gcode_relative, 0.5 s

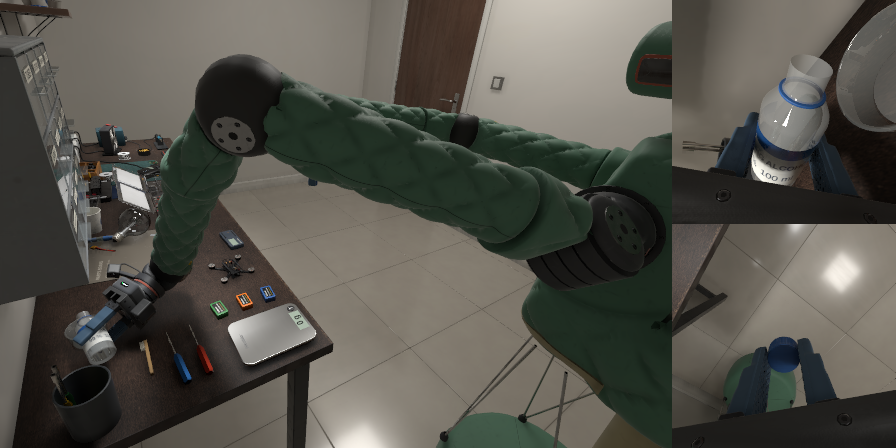R 745 353 225, -1 -1 -100, 77 -63 0, 26. L 532 950 57, -49 81 -30, 25 -20 -95, 43. Camera -86 846 586, 72 -51 -46, -55 -83 7

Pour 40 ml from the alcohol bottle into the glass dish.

T1 G91 G1 X0.1 Y-0.1 Z0.0 A0.0 B0.0 C0.0 S18.0
T2 G91 G1 X-0.2 Y0.9 Z4.9 A-2.5 B9.0 C-0.3 S35.0
